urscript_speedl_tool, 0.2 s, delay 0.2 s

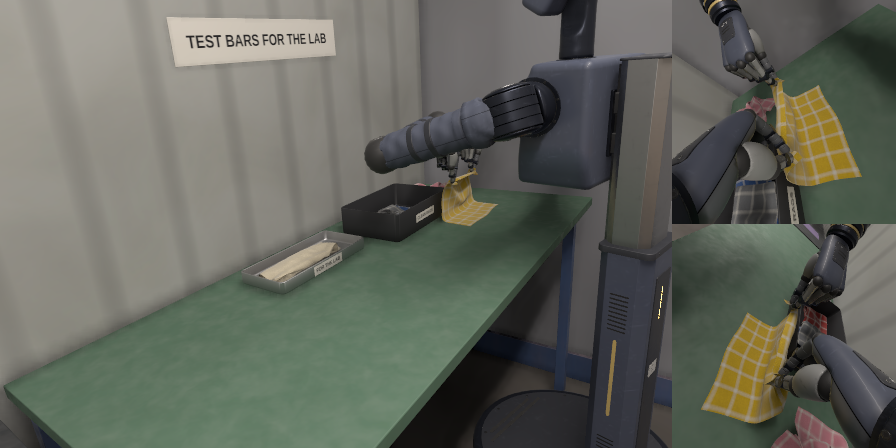R 456 386 1691, 0 100 0, -74 0 -68, 0, tips 15 48 124, 15 62 125, 7 45 63, -10 43 56, -22 42 51. L 345 386 1540, 0 100 -1, -43 0 -90, 0, tips 16 -47 123, 15 -61 125, 7 -45 63, -10 -43 56, -22 -42 51. Base. Camera 530, -3 31 95, 100 9 0

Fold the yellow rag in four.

speedl(in_tool([-0.006, 0.004, 0.003, 0.00, 0.00, 0.00]), a=5) # right
rq_move(255) # right
set_thumb([0.000, 0.000, 0.000]) # right
set_index([0.000, 0.000, 0.000]) # right
set_middle([0.000, 0.000, 0.000]) # right
set_ring([0.000, 0.000, 0.000]) # right
set_little([0.000, 0.000, 0.000]) # right
speedl(in_tool([-0.005, 0.003, 0.002, 0.00, 0.00, 0.00]), a=5) # left
rq_move(255) # left
set_thumb([0.000, 0.000, 0.000]) # left
set_index([0.000, 0.000, 0.000]) # left
set_middle([0.000, 0.000, 0.000]) # left
set_ring([0.000, 0.000, 0.000]) # left
set_little([0.000, 0.000, 0.000]) # left
set_base([0.000, 0.000, 0.00])
